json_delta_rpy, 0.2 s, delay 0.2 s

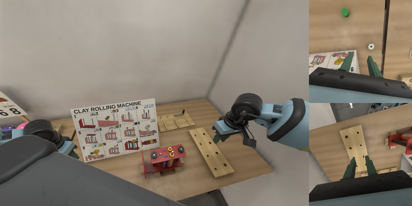R 463 -179 181, 0 1 -100, -51 86 1, 28. L 203 466 98, -1 0 -100, -20 98 0, 42. Base. Camera 136 26 616, 72 24 -65, 31 -95 0

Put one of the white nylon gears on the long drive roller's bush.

{"left": {"position": {"x": -5.9, "y": 7.2, "z": -14.9}, "rotation": {"roll": -0.1, "pitch": -0.1, "yaw": 0.3}}}
